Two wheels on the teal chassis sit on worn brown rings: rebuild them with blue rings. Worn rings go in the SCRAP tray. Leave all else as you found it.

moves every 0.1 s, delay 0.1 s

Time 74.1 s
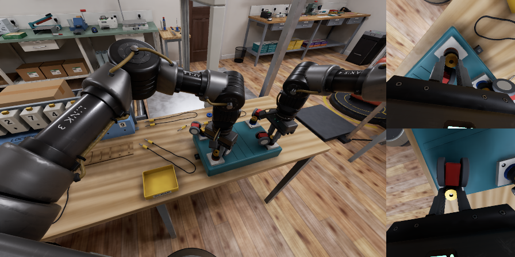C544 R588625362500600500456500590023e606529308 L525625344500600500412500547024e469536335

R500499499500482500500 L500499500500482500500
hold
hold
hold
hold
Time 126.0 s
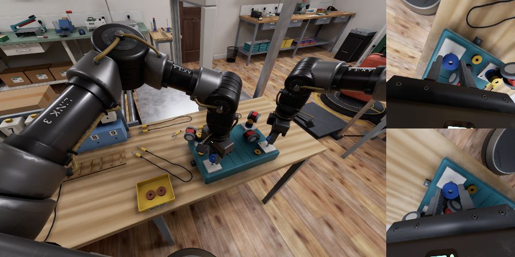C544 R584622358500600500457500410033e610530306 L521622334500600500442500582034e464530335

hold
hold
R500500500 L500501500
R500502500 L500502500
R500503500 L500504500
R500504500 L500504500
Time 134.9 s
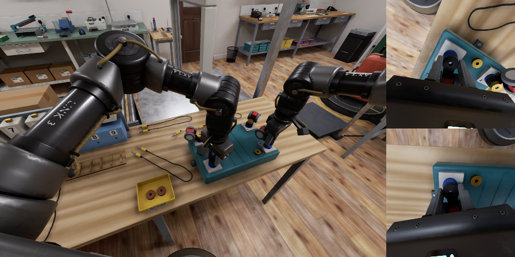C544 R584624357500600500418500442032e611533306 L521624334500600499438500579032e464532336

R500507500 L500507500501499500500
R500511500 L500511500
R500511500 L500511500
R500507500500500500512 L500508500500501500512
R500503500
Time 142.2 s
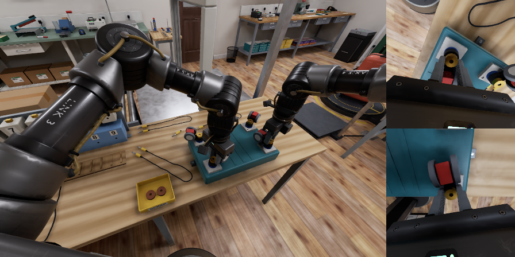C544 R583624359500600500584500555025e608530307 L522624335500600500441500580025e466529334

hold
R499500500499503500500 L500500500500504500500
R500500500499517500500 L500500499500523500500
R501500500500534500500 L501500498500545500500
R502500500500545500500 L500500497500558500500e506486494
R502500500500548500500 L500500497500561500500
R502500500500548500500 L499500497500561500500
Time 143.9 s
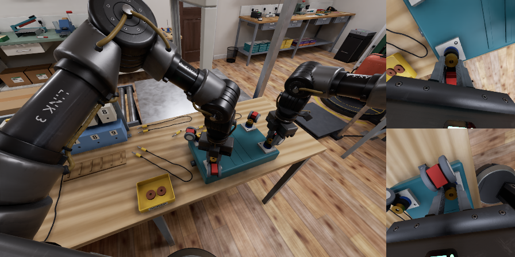C544 R586625358500600500507500400025e613536306 L520624333500600500588500453025e471516328

R500501498500547500500 L498501503500561500500e496503503
R500501498500547500500e501497499 L499501503500561500500e498503502
R499501498500547500500 L499501503500561500500e497505503
R499501498500547500500e500499500 L500501503500561500500
R499501498500548500500e500499500 L500501503500562500500e500502501
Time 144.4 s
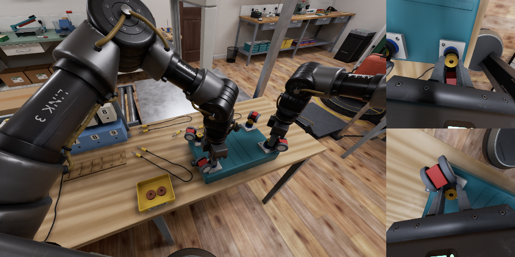C544 R585624357501600500433501426025e613535306 L519624335500600500504500400025e470516329

R499501498500547500500 L501501503500561500500e499505503
R498501498500547500500e500501500 L501501503500561500500
R498501499500547500500e499500500 L502501502500561500500e501502500
R498501499500547500500 L502501502500561500500
R498501499499547500500 L503501501500560500500
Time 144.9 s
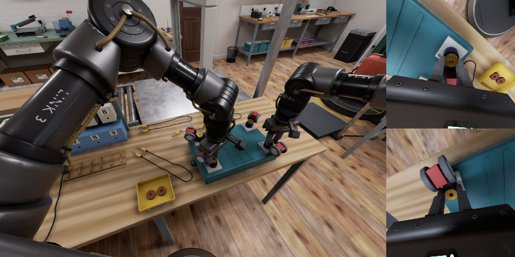C544 R584624356501600500400501498025e612535306 L520624336500600500415500447025e470517329

R498502499499544501510e501507501 L502502501500557500510
R499502499500530501507 L502502500500538500507e505497497
L500501500500517500500
R499499501500503500500 L500500500500504500500
hold
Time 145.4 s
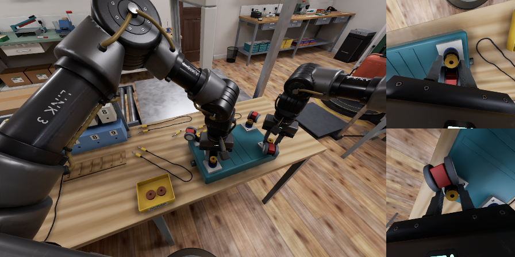C544 R584625356500600500412500547032e613538306 L521625336500600500401500510032e472515327

R499499500
hold
hold
hold
hold
R501500500500476500500 L499500500500478500500
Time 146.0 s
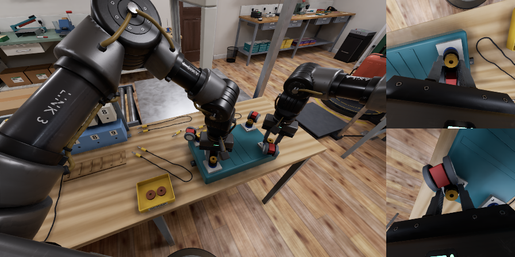C544 R584625356500600500412500547032e613537306 L521625336500600500401500510032e472515327

R502500500500452500500 L498500499500457500500
R502499500500437500500 L497500499500444500500
R502499500500437500500e497487499 L497500499500444500500
R503500500500437500500 L497500498500443500500
R503500501500436500500 L498500497500442500500
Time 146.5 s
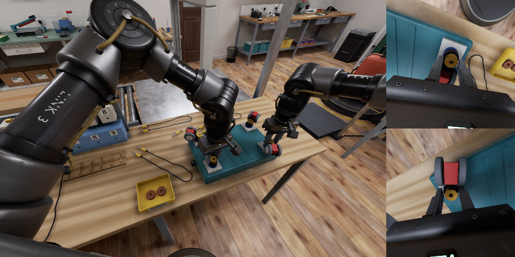C544 R585625356500600500406500465032e612533306 L520625336500600500421500439032e468521331

R502500502500437500500 L498500497500443500500
R501499503501436500500 L499500497500443500500
R501500503501436500500e498496500 L499500497500443500500e496510504
R501499503500437500500e498500501 L500499497500443500500
R500500503500437500500e499503501 L501499497500443500500
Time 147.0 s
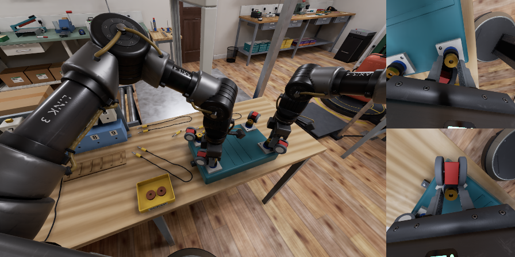C544 R586625357500600500488500401032e610530306 L519625334500600500507500400032e465526334

R499500503500437500500 L502500497500444500500
R498500503501436500500e498500501 L502501498500443500500
R498498503501436500500e498499501 L502500498500443500500
R497500501500437500500e499502501 L502500498500443500500
R497500501500437500500e497501502 L502500498500443501500e503502500
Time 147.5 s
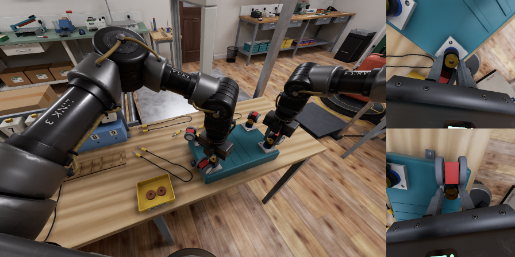C544 R585625359500600500582500443032e609530307 L520625333500600500586500450032e464532336

R497500500500437500500e498500501 L503500500500443501500
R497499500501436500500e499500501 L503499500500443500500e503501499
R497500499501437500500e499501500 L503499500500443500500e502500500
R497499499500437500500e499499500 L502499501500443500500e502499499
R497500498500437500500e499500500 L502500502500444500500e503498499
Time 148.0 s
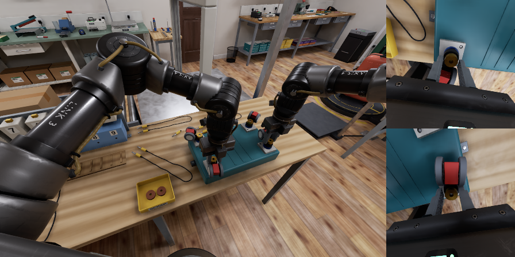C544 R583625359500600500589500546032e608530307 L521625333500600500590500544032e465533336

R498499498500437500500 L502500502500444500500e503500499
R498500497500437500500e502500499 L501500502500444500500e501501500
R499499497500440500468 L501500502500446500468e502498499
R499501497500460500500 L500500502500463500500
R500500499500486500500 L501499501500487500500
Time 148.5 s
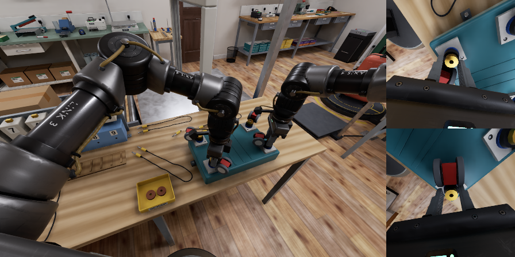C544 R583625358500600500504500600032e608529307 L522625334500600500517500598029e466532335

R500500500500519500500 L500500499500517500500
R501500502500543500500 L500500498500540500500
R502500502500557500500 L499500497500552500500
R502500502500560500500 L498500497500555500500e503486495
R502500501500559500500 L498500498500554500500
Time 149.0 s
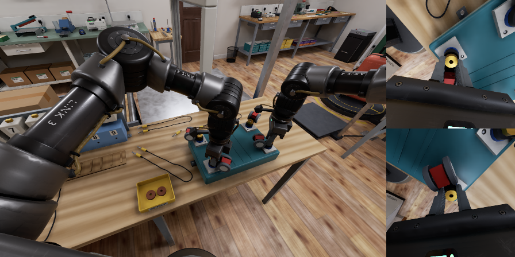C544 R583625358500600500553500585024e609533307 L522625334500600500560500580024e466528334

R503500501500559500500 L498500498500554500500
R503500500500560500500e502504500 L497500499500554500500
R503500499500560500500 L497500499500554500500
R503500498499559500500e501499499 L497500500500554500500e504486494
R502500498499559501500 L497500500500554500500
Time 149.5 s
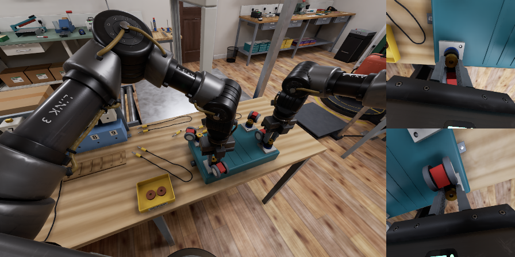C544 R584625359500600501600500500024e611536307 L521625333500600500600500500024e468522332

R502500497499559500500e502498498 L497500500500555500500
R501500497500559501500 L497500501500554500500
R501500496500559501500e503498498 L498500501500554500500
R500500496499560501500e502499499 L498500502500554500500e502495497
R500500496499560501500e501497499 L498500502500555500500
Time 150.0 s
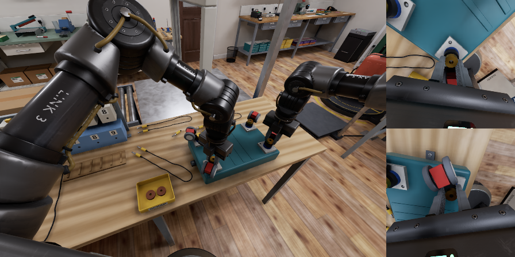C544 R586625358500600501552501415024e612536306 L519625334500600500560500420024e469517329

R499500496500559501500e502499499 L499500502500554500500e498502502
R498500496500559500500e501497499 L499500503500555500500
R498500497500558500500e501500499 L500500503500554500500e499502501
R497500497500559501500e501499499 L500500503500554500500e501501500
R497500498500560501500e501501500 L501500502500554500500e498504502
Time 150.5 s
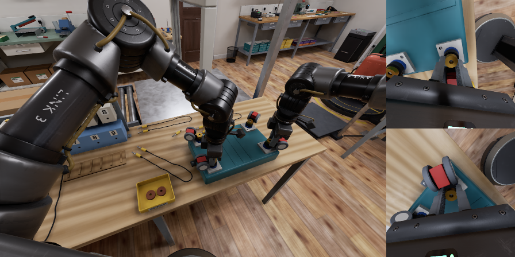C544 R586625357501600500455501411024e613535306 L519625335500600500471500404024e469517329

R496500498500559501500e500499500 L501500502500554500500
R496500499500559501500e500501500 L502500502500554500500e501502500
R496500500500559500500e499499501 L502500502500554500500e502502500
R496500500500559500500e499502501 L502500501500554500500
R496500501500559501500e501507501 L502500501500554500500
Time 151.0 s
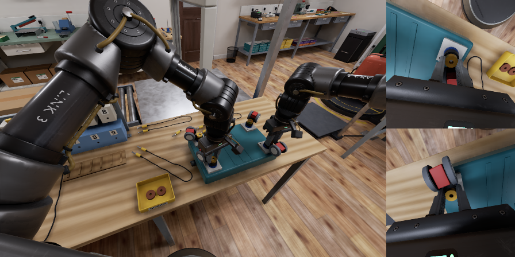C544 R584625356501600499400501491024e612535306 L520625336500600500406500466024e470517329

R497500502501555501510e502510501 L502500500500551500510
R498500501501537500508 L502500500500534500508
R499500501500517500500 L501500500500515500500
hold
hold
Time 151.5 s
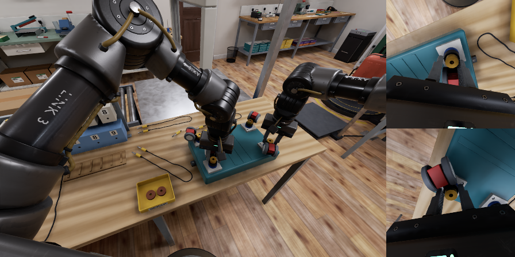C544 R583625356500600499415501553031e612538307 L521625336500600500403500524031e473515326

hold
hold
R501500499500476500500 L497500501500476500500
R503500499500452500500 L496500501500452500500
R503500500500439500500e499488498 L495500500500438500500
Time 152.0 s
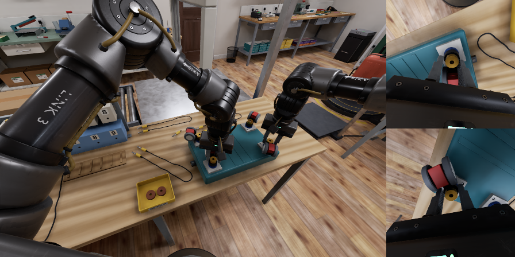C544 R583625356500600499406500535032e613537306 L521625336500600500400500505032e471517328

R502499501500439500500 L497499499500438500500
R502499500500438500500 L497499498500438500500
R503499501501437500500e496487499 L498500498500437500500
R503500501500437500500 L498500497500438501500
R502500502500438500500 L499500497500439500500
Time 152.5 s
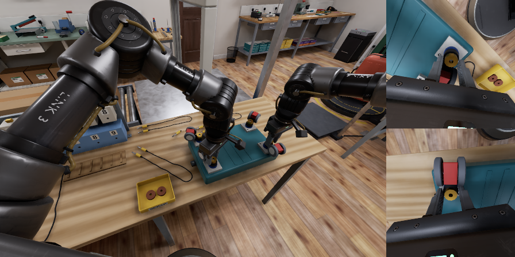C544 R585625356500600500424500435032e611531306 L519625335500600500448500414032e466523332

R501500503500439500500e497497501 L500500497500438500500
R501499503501438500500e500502501 L499501497500437500500
R500500503500438500500 L501500497500438500500
R500500503500437500500e498500501 L501500497500438500500
R499499503500438500500e498501501 L502500497500438500500
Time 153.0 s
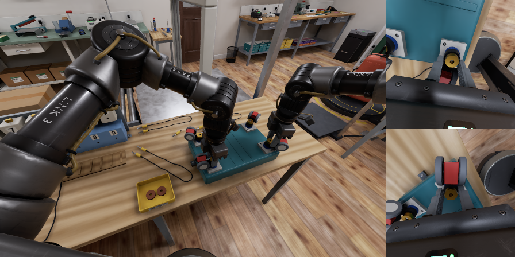C544 R585625358500600500520500402032e609530306 L519625334500600500549500413032e463530335

R498500502501438500500 L502500498500437500500e501510502
R498500502501438500500e498501501 L503500498500437500500e503502500
R497500502500438500500 L503499499500438500500
R497500501500437500500e498503502 L503500500500438500500e504500499
R497499501500437500500 L503500501500438500500e503499499
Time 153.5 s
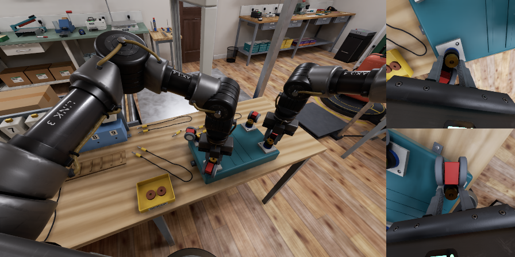C544 R585625359500600500595500470032e608530307 L521625333500600500600500501032e464533336

R497500499500437500500e500501500 L503500501500438500500e504500499
R497500498500438500500e500502500 L503500501500438500500e503499499
R497500498500438500500 L502500502500438500500
R498500498500442500468e501501500 L501500503500441500468e503496498
R498499499500460500500 L501500501500460500500
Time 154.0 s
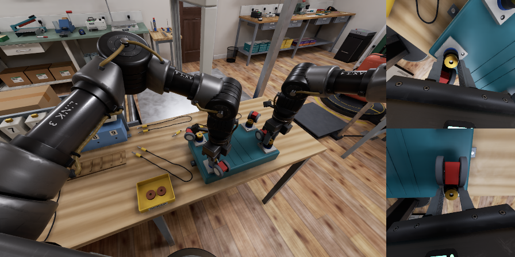C544 R583625359500600500572500569032e607529308 L522625334500600500547500588032e465533336

R499500499500486500500 L500499501500486500500
R501500501500520500500 L500499499500520500500
R501500501500546500500 L499499498500546500500e503488496
R502500501500560500500 L499499497500560500500
R502500501500562500500 L498499498500563500500
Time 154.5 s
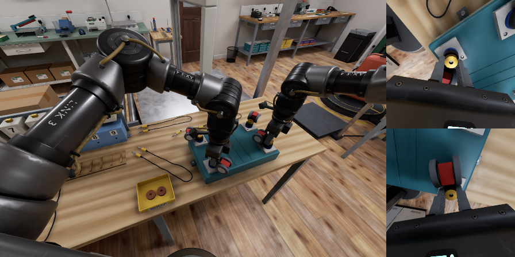C544 R583625359500600500582500558023e609533307 L522625334500600500560500580025e466529334

R503500500500563500500e506510499 L497499498500562500500e504485494
R503500500500562500500e504505499 L497499498500562500500
R503500499500563500500e503503499 L497499499500563500500
R503500498500563500500e504501498 L496499500500563500500
R502500498500562500500e503500498 L496499500500562500500
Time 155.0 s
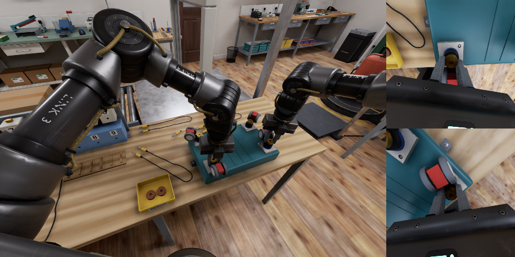C544 R585625359500600500590500456023e612536307 L521625333500600500599500486025e468522331

R502500497500562500500e503499498 L496499501500563500500
R501500497500562500500e502497498 L497499502500563500500
R501500496500562500500 L497499502500562500500e502495497
R500500496500563500500e503500499 L498499503500562500500e499500500
R500500496500563500500e503500499 L498499503500562500500e497502502
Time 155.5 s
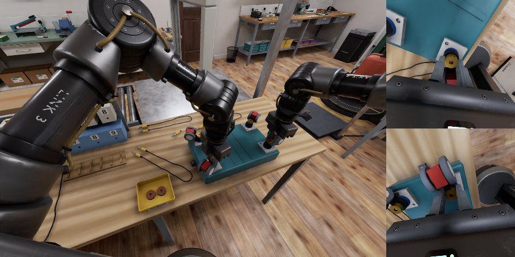C544 R586625358500600500504500400023e613536306 L519625334500600500534500406025e469517329

R499500496500562500500e500497499 L499499503501562500500e499500501
R498500497500562500500e501501499 L499499503501562500500e501500500
R498500497500562500500e500499500 L500499503500562500500e501501500
R497500498500563500500e500500500 L500499503500563500500e502500499
R497500498500563500500e499498500 L501499503500562500500e501502500
